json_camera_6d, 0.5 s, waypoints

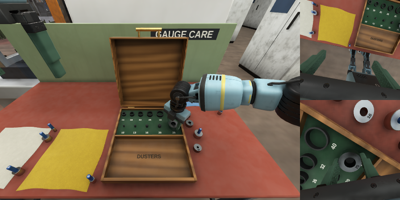R 120 125 573, 0 75 66, 70 47 -53, 47. L -231 -56 205, 0 75 66, 100 0 0, 110. Base. Head 0 41. Camera 517, 0 -75 -66
{"right": {"position": [0.120, 0.125, 0.573], "rotation": [0.710, -0.466, 0.528, 0.704, 0.472, -0.531], "gripper": 0.047}, "left": {"position": [-0.231, -0.056, 0.205], "rotation": [0.002, -0.661, 0.751, 1.000, 0.001, -0.001], "gripper": 0.110}, "base": [0.000, 0.000, 0.000], "head": [0.003, 0.721]}

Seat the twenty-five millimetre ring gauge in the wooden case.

{"right": {"position": [0.121, 0.133, 0.580], "rotation": [0.710, -0.466, 0.528, 0.704, 0.471, -0.531], "gripper": 0.037}, "left": {"position": [-0.231, -0.055, 0.205], "rotation": [0.002, -0.661, 0.751, 1.000, 0.001, -0.002], "gripper": 0.110}, "base": [0.000, 0.000, 0.000], "head": [0.003, 0.721]}
